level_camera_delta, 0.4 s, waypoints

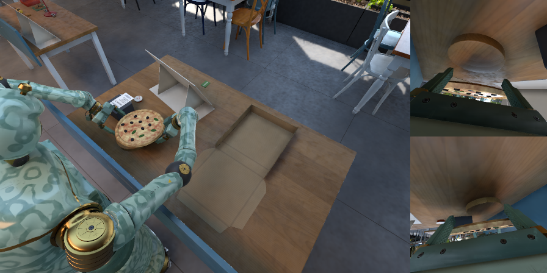R -212 834 648, -69 71 14, -20 0 -98, 110. L -430 836 694, 68 72 -15, 22 -1 98, 110. Base. Camera 924, 0 80 60, 100 0 0

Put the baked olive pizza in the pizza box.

R499498499500500500500 L502498499500500500499 B500500500
